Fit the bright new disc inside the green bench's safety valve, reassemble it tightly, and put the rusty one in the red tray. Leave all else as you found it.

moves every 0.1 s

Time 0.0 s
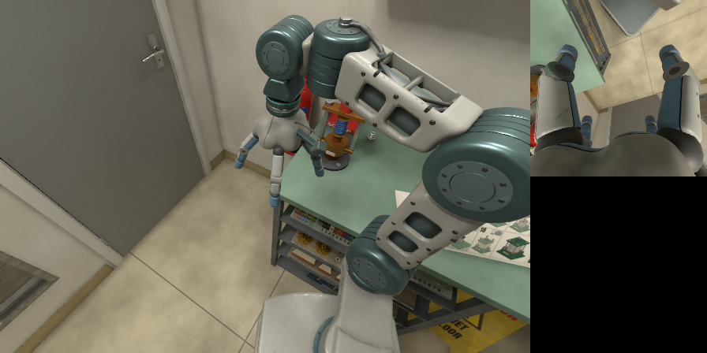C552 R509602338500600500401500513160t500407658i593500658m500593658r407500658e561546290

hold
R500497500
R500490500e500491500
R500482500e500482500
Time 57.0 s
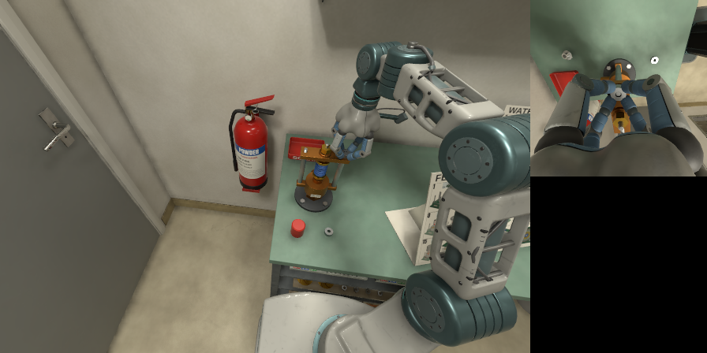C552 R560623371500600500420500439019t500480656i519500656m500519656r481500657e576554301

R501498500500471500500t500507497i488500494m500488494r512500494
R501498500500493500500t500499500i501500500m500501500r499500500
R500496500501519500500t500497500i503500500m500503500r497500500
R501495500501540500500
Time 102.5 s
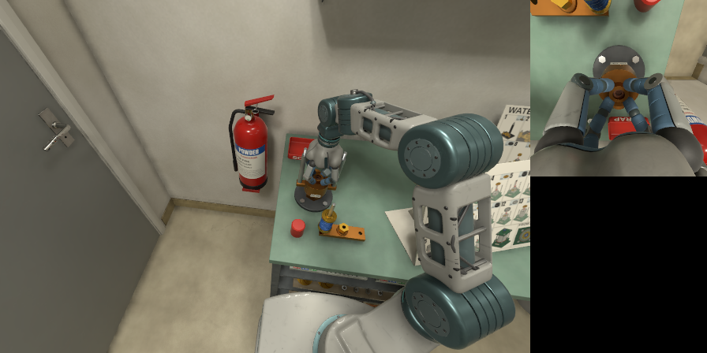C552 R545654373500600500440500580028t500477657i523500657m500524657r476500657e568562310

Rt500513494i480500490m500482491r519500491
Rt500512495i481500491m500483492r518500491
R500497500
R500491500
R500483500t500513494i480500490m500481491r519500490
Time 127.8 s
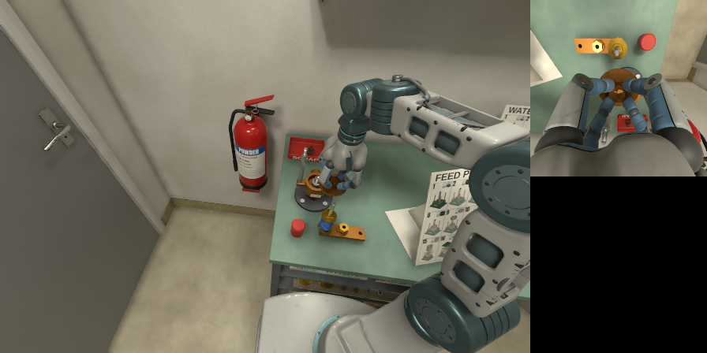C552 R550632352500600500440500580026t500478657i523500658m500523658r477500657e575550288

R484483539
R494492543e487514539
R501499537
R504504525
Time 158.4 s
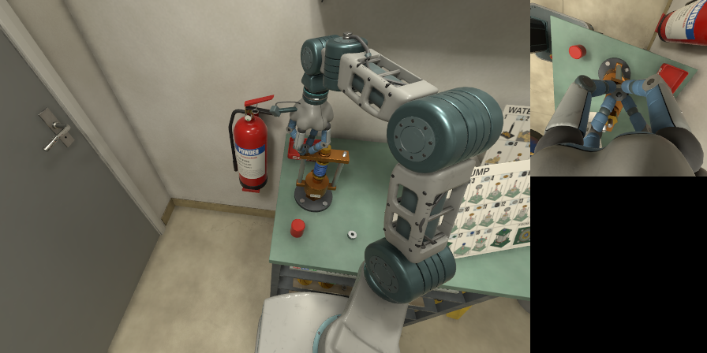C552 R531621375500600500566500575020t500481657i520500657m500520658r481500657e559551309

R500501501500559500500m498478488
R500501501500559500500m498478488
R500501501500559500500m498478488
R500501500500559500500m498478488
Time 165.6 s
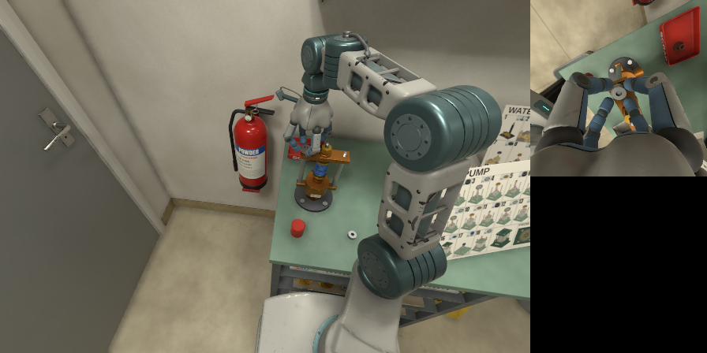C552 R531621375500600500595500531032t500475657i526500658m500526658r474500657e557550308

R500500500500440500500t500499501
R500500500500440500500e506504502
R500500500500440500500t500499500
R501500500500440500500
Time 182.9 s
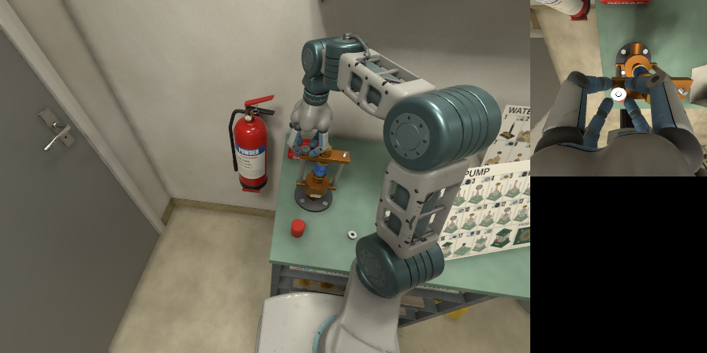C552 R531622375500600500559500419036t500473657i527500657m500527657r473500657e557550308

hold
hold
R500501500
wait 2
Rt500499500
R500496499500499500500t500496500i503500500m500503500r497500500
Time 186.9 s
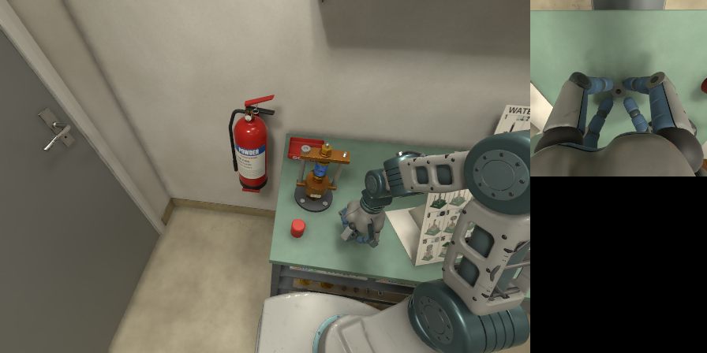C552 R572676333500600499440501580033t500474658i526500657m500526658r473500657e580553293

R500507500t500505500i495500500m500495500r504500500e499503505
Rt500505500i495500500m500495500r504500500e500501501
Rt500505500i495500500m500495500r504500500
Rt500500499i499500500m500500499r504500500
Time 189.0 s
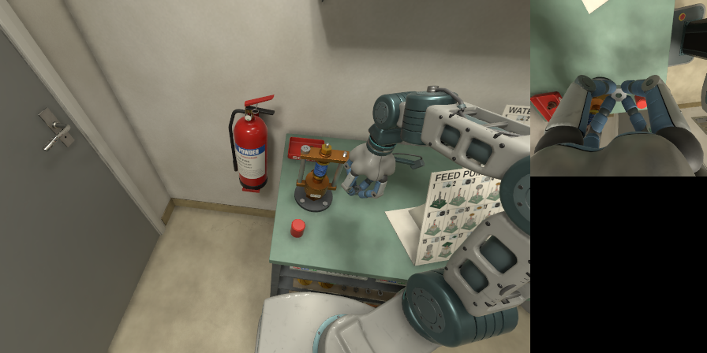C552 R567634349500600500416500446020t500481657i519500657m500521657r480500657e581547281

R492458530500446500500
R490462535500449500500
R489471535500457500500
R489481532500466500500
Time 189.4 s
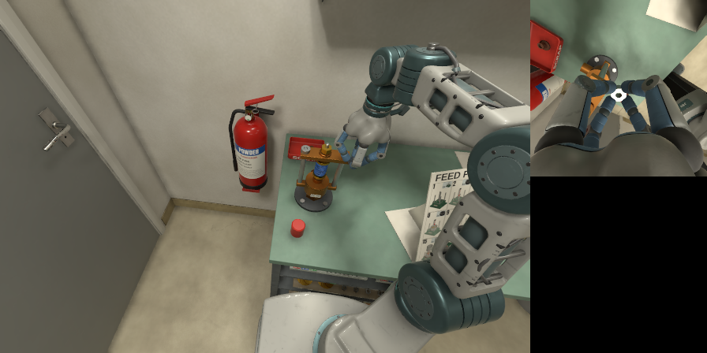C552 R563620361500600500464500407020t500481657i519500657m500521657r480500657e578549291

R491489526501476500500
R494495520501484500500
R496498513500490500500
R497501509500494500500
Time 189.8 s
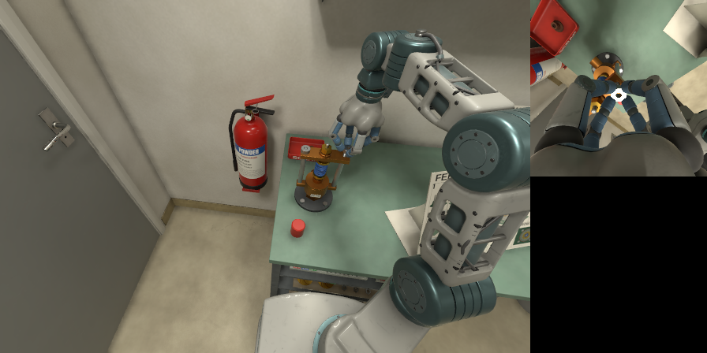C552 R560617370500600500492500400020t500481657i519500657m500521657r480500657e575551299

R498503505
R500504501
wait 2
R500500500
hold
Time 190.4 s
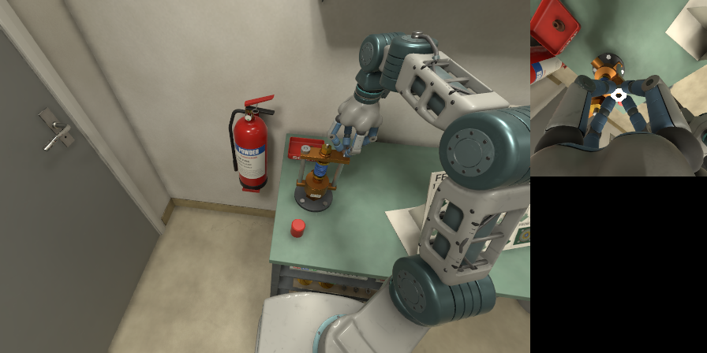C552 R560618371500600500493500400020t500481657i519500657m500521657r480500657e574551300

hold
R500503500
R500506500
R500506500
R500505500
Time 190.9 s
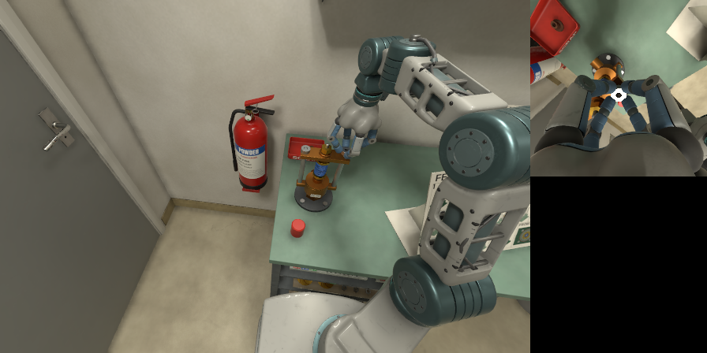C552 R560620371500600500493500400020t500481657i519500657m500521657r480500657e574551301

R500503500
Rt500513494i479501489m501477488r519501490
hold
hold
R500500500500514500500
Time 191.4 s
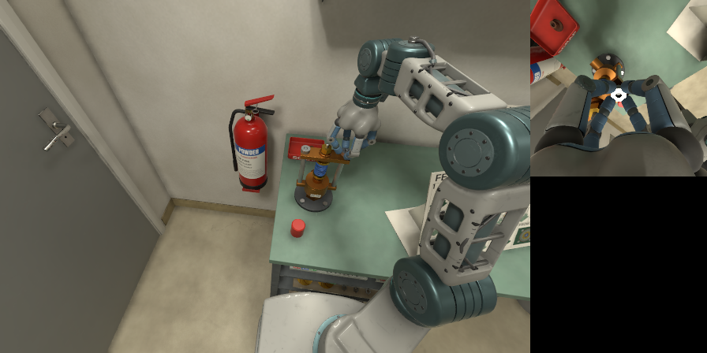C552 R560621371500600500493500400020t500481657i519500657m500520657r479500657e574551301

R500500500500530500500
R500501500500545500500e501501500
R501501500500554500500
R501500500500558500500
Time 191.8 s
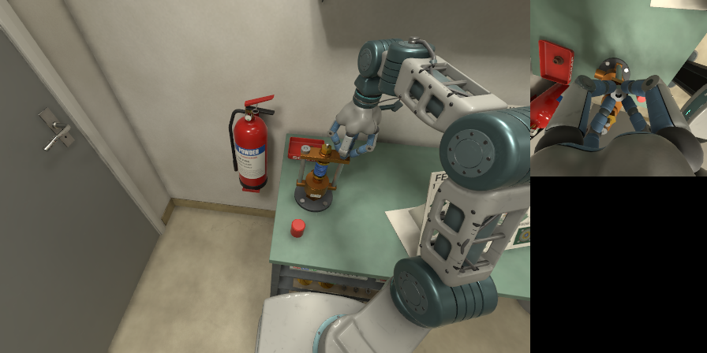C552 R560621371500600500437500422020t500481657i519500657m500520657r479500657e574551301

R500501500500559500500
R500501500500559500500
R500500500500559500500
R500500500500559500500
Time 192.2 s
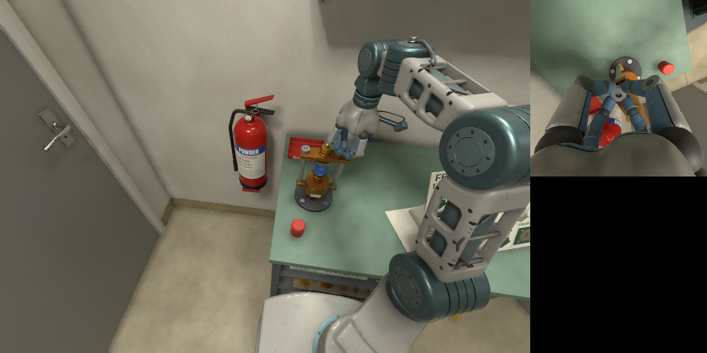C552 R560621371500600500400500498020t500481657i519500657m500520657r480500657e573550300

R500501499500559500500e500500501
R500501499499560500500
R500500500499560500500
R500501500500559500500
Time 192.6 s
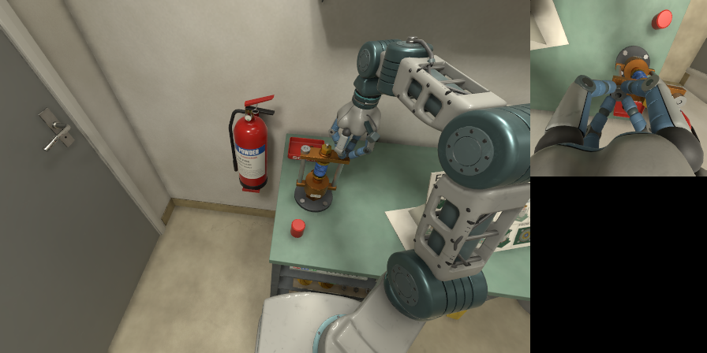C552 R560621371500600500435500576020t500481657i519500657m500520657r480500657e573550300

R500501499500559500500
R500500499500559500500
R500501500499559500500
R500501500500559500500e499500501
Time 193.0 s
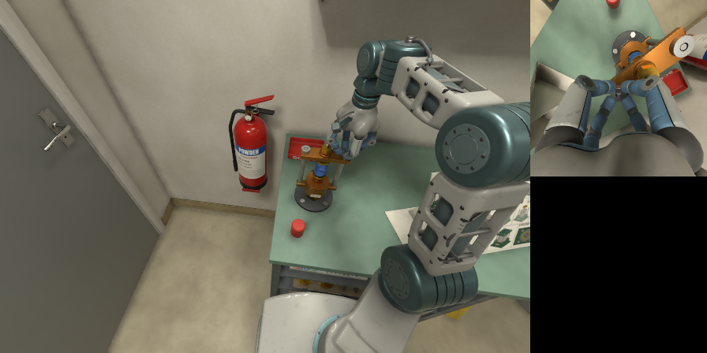C552 R560621371500600500517500599020t500481657i519500657m500520657r480500657e571549300

R500500500500559500500
R500500500500559500500
R500501500500559500500
R500501500500559500500i479501489m501478488r519501490
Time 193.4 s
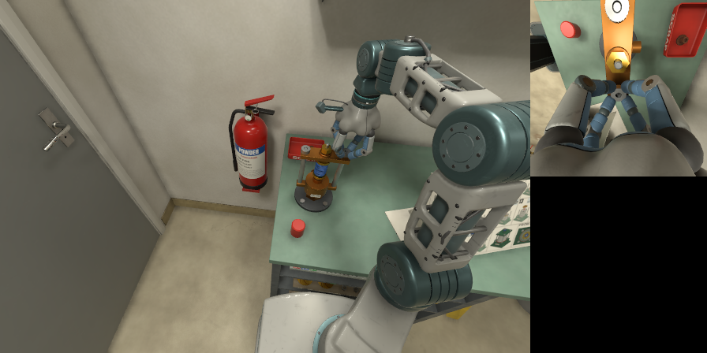C552 R560621371500600500587500550020t500481657i519500657m500520657r480500657e570548300

R500500500500559500500i479501489m501478488r519501490
R500500500500559500500
R500501500500559500500e498499500
R500501500500559500500
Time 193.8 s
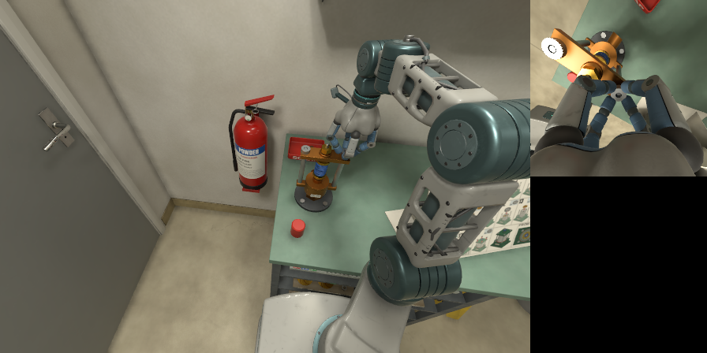C552 R560621371500600500594500465020t500481657i519500657m500520657r480500657e568548300

R500500500500558500500i479501489m501478488r519501490
R500500500500550500500
R500501500500538500500t500510496i484501492m501483492r515501493
R500500500500521500500t500503499i495500498m500494498r505500498
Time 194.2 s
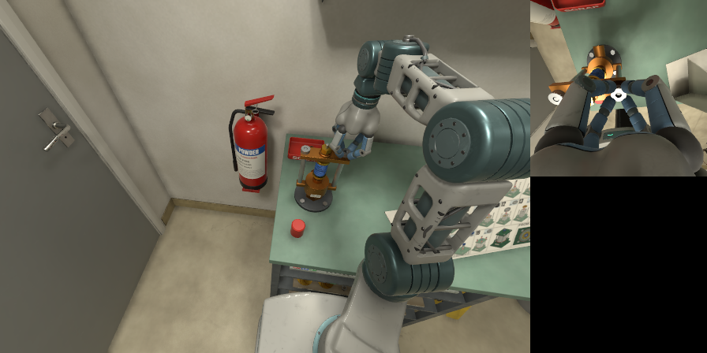C552 R560622371500600500551500414020t500481657i519500657m500520657r480500657e566548300

R500499500500504500500t500499500i501500500m500501500r499500500
R500499500500482500500t500497500i503500500m500503500r497500500
R500498499500463500500t500495499i505500499m500505499r495500499
R500498499500449500500t500494500i506500500m500505500r494500500
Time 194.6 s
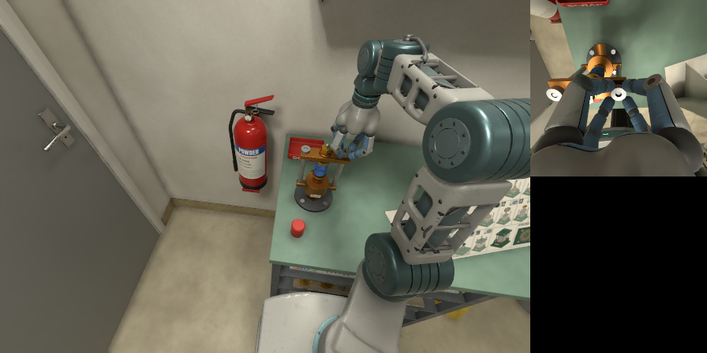C552 R560621371500600500557500418026t500478658i522500658m500523658r477500657e567548300

R500499499500443500500t500496500i505500500m500503500r497500501
R500500500500440500500i502500500r500500501
R500500500500440500500r501500500e509503501
R500500500500440500500
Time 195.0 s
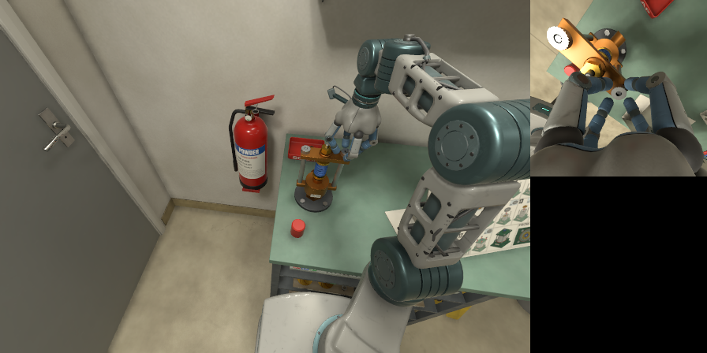C552 R560621371500600500600500499034t500474657i527500657m500527658r474500658e569548300

R501500500500440501500
R500500500500440501500
R500500500500440500500
R500500500500440500500
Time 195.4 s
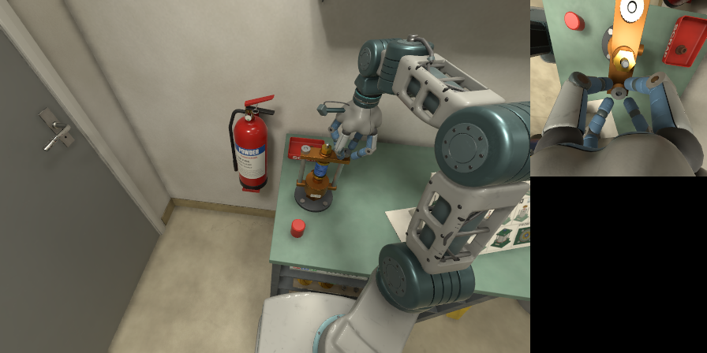C552 R560621371500600500572500570034t500473657i526500657m500527658r474500657e571549300

R500500500500440500500
R500500500500440500500
R500500500500440500500
R500500500500440500500
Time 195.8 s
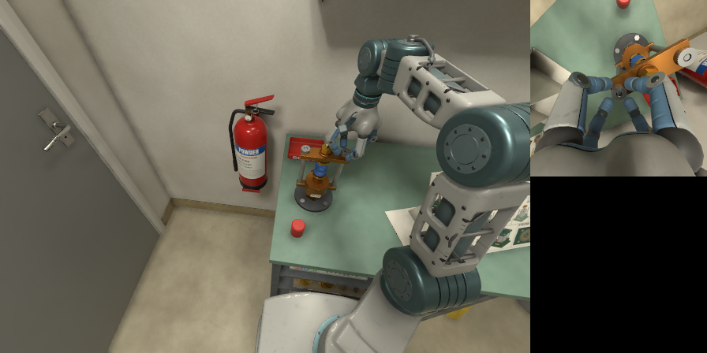C552 R560621371500600500479500598034t500473657i526500657m500527658r474500657e572549300

R500500500500440500500
R500500500500440500500
R500500500500440500500
R500500500500440500500
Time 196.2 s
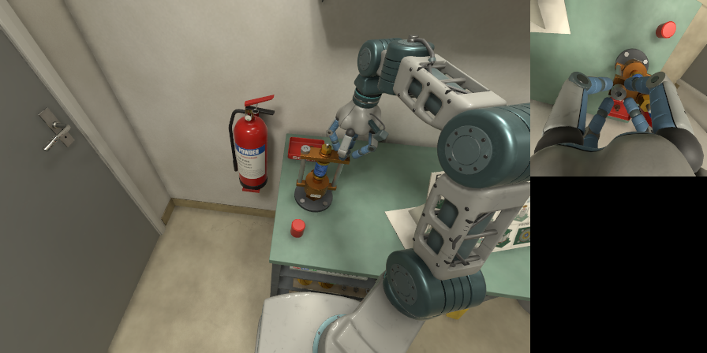C552 R560621371500600500416500554034t500473657i526500657m500527658r474500657e573550300

R500500500500440500500
R499500500500440500500
R500500500501441500500t500505500i496500500m500495500r504500500
R500502500501446500500
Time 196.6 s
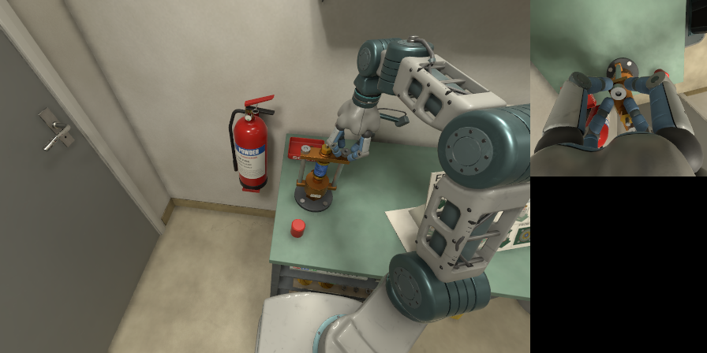C552 R560621371500600500405500469034t500474657i526500657m500526658r474500657e574550300

R500504500500454500500t500505500i496500500m500494500r504500500
R500504500500472500500t500505500i496500500m500494500r504500500
R500502500t500500499i496500500m500499500r504500500
Rt500499499i498500500r499500500
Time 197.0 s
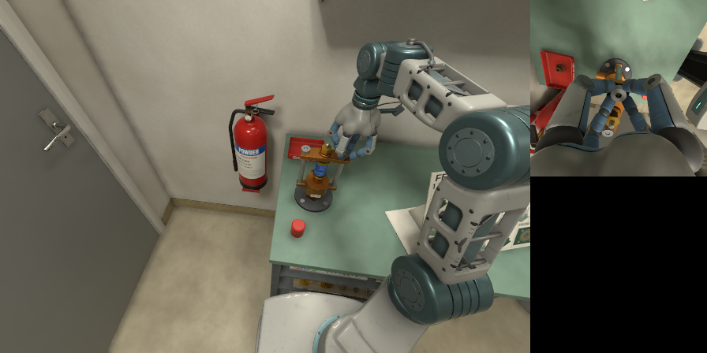C552 R560622371500600500435500424023t500479658i522500657m500521658r478500657e574551300

Rt500506498i493500497m500490496r507500497
R500501500500503500500t500512496i486500493m500483492r514500493
R500500500500519500500i486500493m500483492r515500493e502502500
R500500500500537500500t500510495i486500493
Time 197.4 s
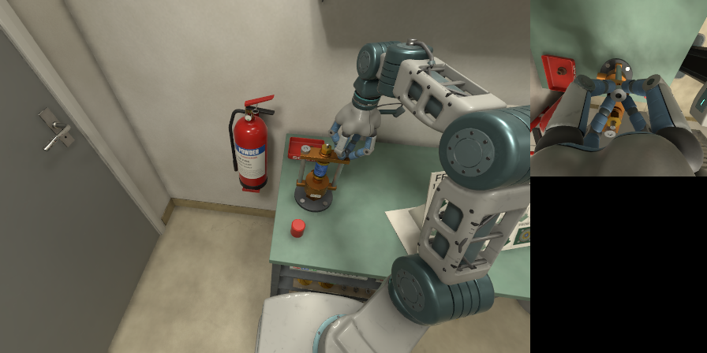C552 R560622371500600500427500432021t500480657i520500657m500520658r480500657e574551300

R500500500500550500500t500511494i485500492m500483491r515500492
R500500500500557500500t500512494i483500491m500480490r517500491
R500500500500560500500t500514493i481500490m500478488r519500490
R500500500500561500500
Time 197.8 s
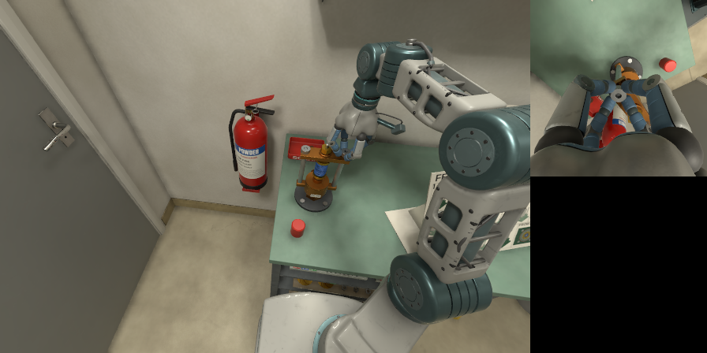C552 R560622371500600500400500494021t500480657i520500657m500520658r480500657e574550300

R500500500500560500500
R500500500500560500500r519500490
R500500500499560500500e500501501
R500500500499560500500
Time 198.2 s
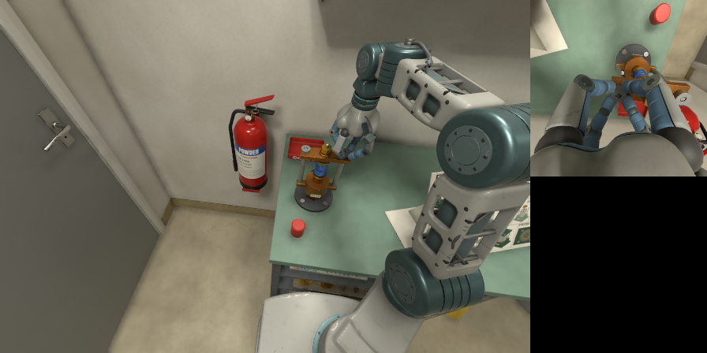C552 R560622371500600500442500581020t500480657i520500657m500520657r480500657e573550300

R500500500500560500500
R500500500500561500500
R500500500500560500500
R500500500500560500500
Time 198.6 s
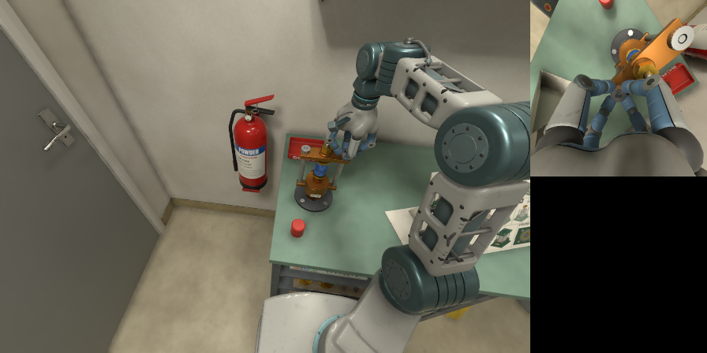C552 R560622371500600500527500596020t500480657i520500657m500520657r480500657e571549300

R500500500500560500500
R500500500500560500500e500499499
R500500500500560500500
R500500499500560500500
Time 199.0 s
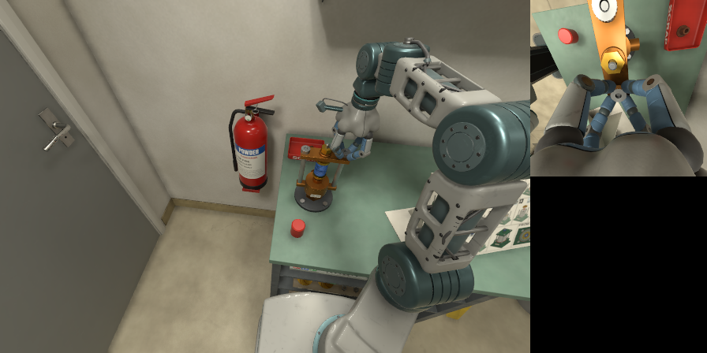C552 R560622371500600500587500549020t500480657i520500657m500520657r480500657e570549300

R500500500500561500500
R500500500500561500500
R500500499500560500500
R500500499500559500500
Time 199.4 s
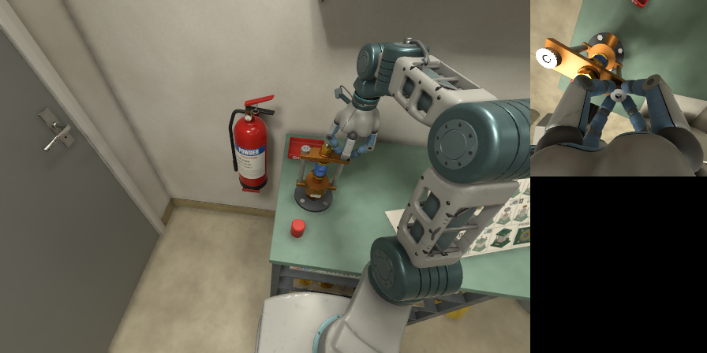C552 R560623371500600500588500452020t500480657i520500657m500520657r480500657e568548300

R500500500500554500500e497499499
R500500500500546500500t500511495i486500493m500483492r515500493
R500499500500527500500t500504499i495500498m500494498r505500498
R500498500500507500500t500499500i501500500m500501500r499500500
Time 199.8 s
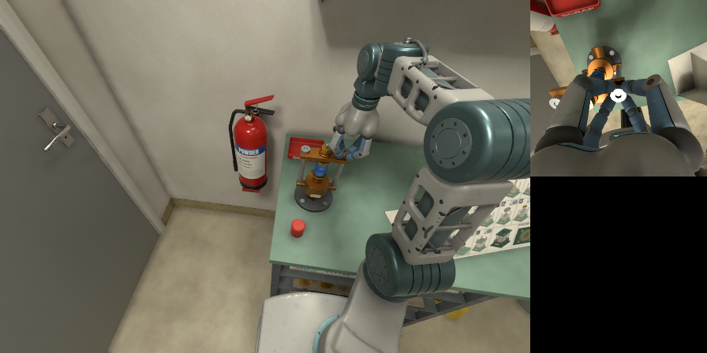C552 R560623371500600500544500410021t500480657i520500657m500520657r480500657e567548300

R500496500500483500500t500497500i503500500m500503500r497500500
R500494500500463500500t500496499i504500499m500504499r496500499
R500496499500449500500
R500499500501443500500t500498500i502500500m500503500
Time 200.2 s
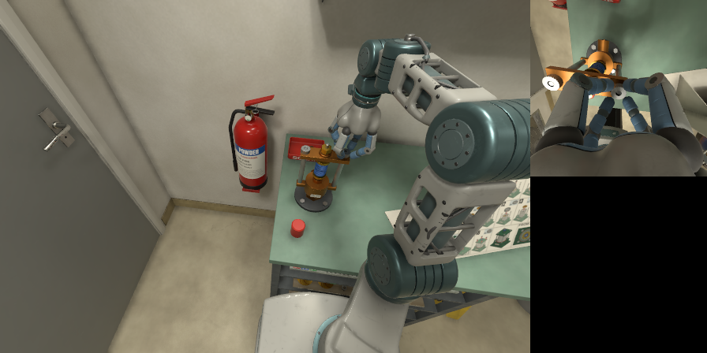C552 R560621371500600500578500437029t500476657i524500656m500524657r476500656e568548300

R500500500500441500500i502500501r499500501
R500500500500440500500t500499501m500502500r499500501
R500500500500439500500e508503501
R501500500500440500500t500499500i501500500
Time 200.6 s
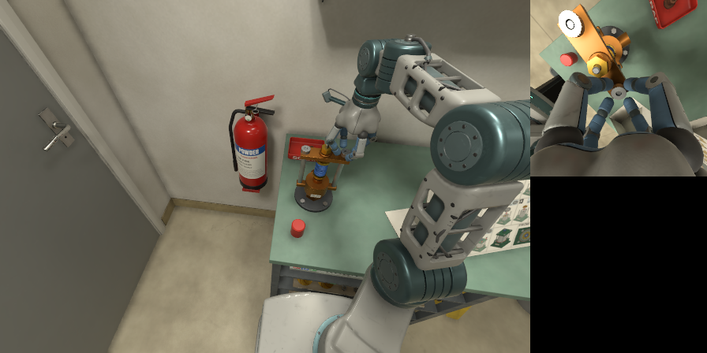C552 R560621371500600500598500522033t500474658i526500657m500526657r474500657e570548300

R501500500500440500500
R499500500500440500500r499500500
R499500500500440500500
R500500500499440500500
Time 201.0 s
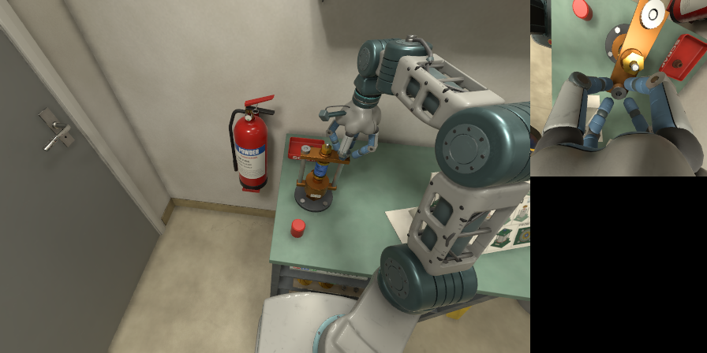C552 R560621371500600500544500590034t500474657i526500657m500526657r474500657e572549300

R500500500499440500500
R500500500500440500500
R500500500500440500500
R500500500500440500500
